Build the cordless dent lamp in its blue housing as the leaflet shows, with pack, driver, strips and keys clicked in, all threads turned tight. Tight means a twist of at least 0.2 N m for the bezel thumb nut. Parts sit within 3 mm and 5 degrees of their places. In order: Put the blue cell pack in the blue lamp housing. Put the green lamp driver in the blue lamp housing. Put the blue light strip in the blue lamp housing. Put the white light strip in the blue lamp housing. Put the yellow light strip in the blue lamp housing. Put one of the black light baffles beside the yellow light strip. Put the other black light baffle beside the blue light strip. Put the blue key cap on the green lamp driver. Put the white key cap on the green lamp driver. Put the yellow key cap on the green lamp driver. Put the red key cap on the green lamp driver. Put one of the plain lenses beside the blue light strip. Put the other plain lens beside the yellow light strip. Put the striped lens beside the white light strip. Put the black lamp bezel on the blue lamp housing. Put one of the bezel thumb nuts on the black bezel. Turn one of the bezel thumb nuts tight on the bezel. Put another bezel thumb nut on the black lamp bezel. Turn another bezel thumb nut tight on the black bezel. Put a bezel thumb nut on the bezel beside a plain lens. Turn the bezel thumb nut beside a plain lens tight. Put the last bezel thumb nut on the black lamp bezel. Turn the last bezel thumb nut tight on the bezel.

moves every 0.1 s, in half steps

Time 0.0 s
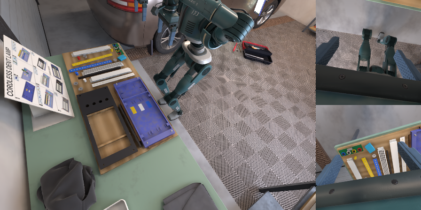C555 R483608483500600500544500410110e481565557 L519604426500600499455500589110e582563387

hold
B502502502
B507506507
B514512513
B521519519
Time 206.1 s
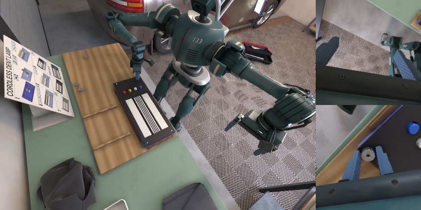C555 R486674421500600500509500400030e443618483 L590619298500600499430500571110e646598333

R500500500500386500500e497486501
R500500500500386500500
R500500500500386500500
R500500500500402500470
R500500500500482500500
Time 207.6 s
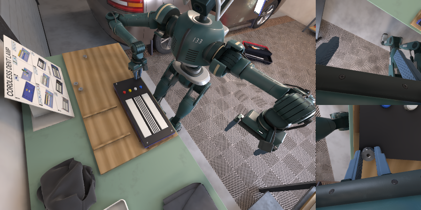C555 R486674421500600500425500434025e443619484 L590619298500600499430500571110e646598333

R500500500500618500500
R500500500500618500500
R500500500500616500500
R500500500500616500500
R500500500500616500500e502506501
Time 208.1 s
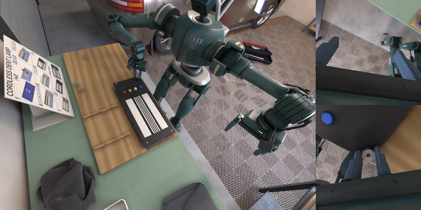C555 R486674421500600500406500535025e444623484 L590619298500600499430500571110e646598333

R500500500500618500500
R500500500500616500500
R500500500499602502500
R500500500500584500500
R500500500500564500500
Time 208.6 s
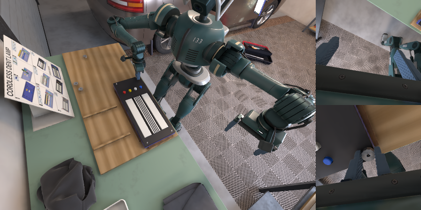C555 R486674421500600500475500597025e445626484 L590619298500600499430500571110e646598333

R500500500500552500500
R500500500500532500500
hold
hold
R500500500500502500511
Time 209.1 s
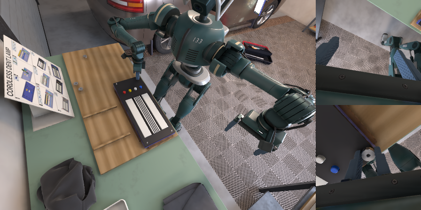C555 R486674421500600500498500600025e445627484 L590619298500600499430500571110e646598333

hold
hold
hold
hold
hold
R500484500
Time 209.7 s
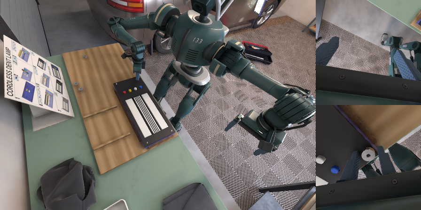C555 R486674421500600500498500600036e445627484 L590619298500600499430500571110e646598333

R500468500
R493456503500496500500e493472500
R483454508500488500500
R461468518500472500500
R437488527500456500500
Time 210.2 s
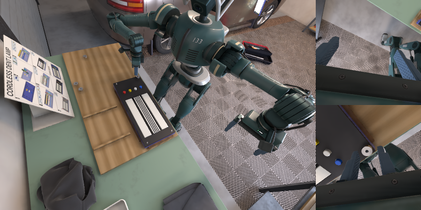C555 R483665423500600499492501600036e444620488 L590619298500600499430500571110e646598333

R417498536500444500500
R406500543500436500500
R402500545500432500500
R402500545500432500500
R400500544500430500500
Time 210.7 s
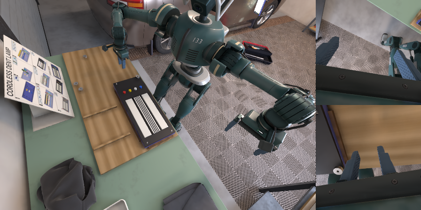C555 R457664435500600500436501577036e450614509 L590619298500600499430500571110e646598333

R401498542500430500500
R401500542499432502500
R401500542499432502500
R403500543501430503500
R403500543501430503500
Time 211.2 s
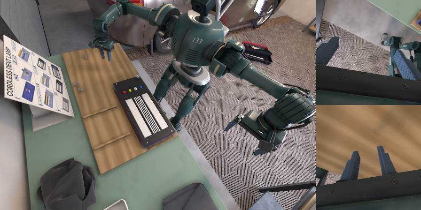C555 R430664447500600500403500523036e454611518 L590619298500600499430500571110e646598333

R401500542500430500500
R401500542500432500500
R401500542499430502500
R403500543499430502500e488498481
R407500541501434503500
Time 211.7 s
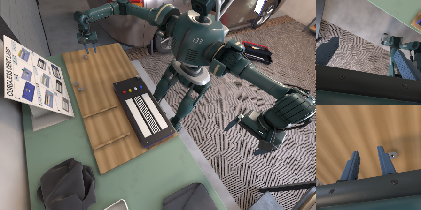C555 R406664458501600500406501466036e453611516 L590619298500600499430500571110e646598333

R414502536501440503500
R435520526499452502500
R456538515499468502500
R477544507502484501500
R492538502
